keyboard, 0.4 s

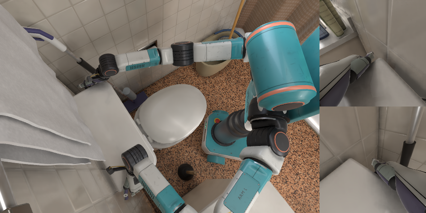R -329 843 346, -16 79 -60, -75 30 59, 0, tips 54 100 78, 22 79 107, 4 63 107, -12 54 96, -30 53 89. L -138 858 -40, -41 91 11, -38 -28 88, 0, tips 54 -100 78, 22 -73 107, 5 -62 107, -11 -59 102, -31 -60 93. Camera 1177, 0 95 32, 100 0 0

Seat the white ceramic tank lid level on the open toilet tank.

R> f5 thumb 2 -1 0 ring 0 -1 -4 L> f5
